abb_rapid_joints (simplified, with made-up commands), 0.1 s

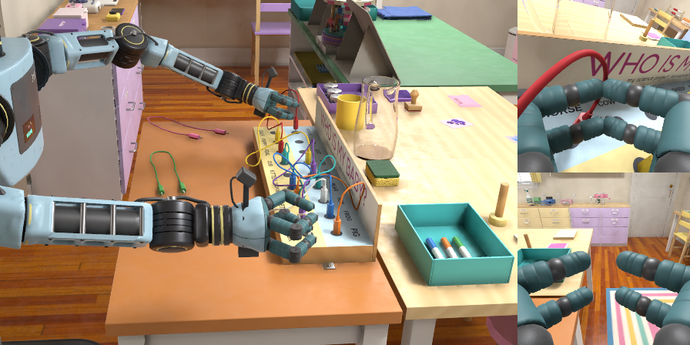R joints 110 84 -122 99 -40 -20 -138, 643 -458 226, 100 0 0, 0 -100 1, 19, tips 19 -18 109, 19 18 109, -19 18 109, -19 -18 109. L joints 92 45 -131 48 -132 -36 -12, 742 359 106, 85 -48 -22, -41 -86 30, 0, tips 19 5 109, 19 -6 109, -19 -5 106, -19 5 106. Torso joints 563. Base. Camera 461 -1283 696, 9 90 -42, 100 -9 2
T_ROB_R: MoveAbsJ [109.8,83.7,-122.4,99.2,-40.3,-20.0,-138.3], v10, fine, tool0;
T_ROB_R: g_MoveTo 19.0;
T_ROB_R: Set_thumb [18.6,-17.6,109.5];
T_ROB_R: Set_index [18.6,17.6,109.0];
T_ROB_R: Set_middle [-18.6,17.8,109.1];
T_ROB_R: Set_ring [-18.6,-17.9,109.1];
T_ROB_L: MoveAbsJ [92.3,45.1,-131.4,47.8,-132.2,-35.8,-11.9], v10, fine, tool0;
T_ROB_L: g_MoveTo 0.0;
T_ROB_L: Set_thumb [18.6,5.1,108.8];
T_ROB_L: Set_index [18.6,-6.3,108.7];
T_ROB_L: Set_middle [-18.6,-5.5,105.9];
T_ROB_L: Set_ring [-18.6,5.2,106.0];
Set_torso [562.6];
Set_base [0.0,0.0,0.0];

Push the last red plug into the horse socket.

T_ROB_R: g_MoveTo 18.7;
T_ROB_R: Set_index [18.6,17.4,108.9];
T_ROB_R: Set_middle [-18.6,18.0,109.1];
T_ROB_R: Set_ring [-18.6,-18.6,109.4];
T_ROB_L: MoveAbsJ [91.6,44.7,-131.5,46.6,-132.2,-36.5,-11.6], v50, fine, tool0;
T_ROB_L: Set_thumb [18.6,-3.8,101.7];
T_ROB_L: Set_index [18.6,6.5,98.7];
T_ROB_L: Set_middle [-18.6,2.3,100.0];
T_ROB_L: Set_ring [-18.6,-2.6,100.1];
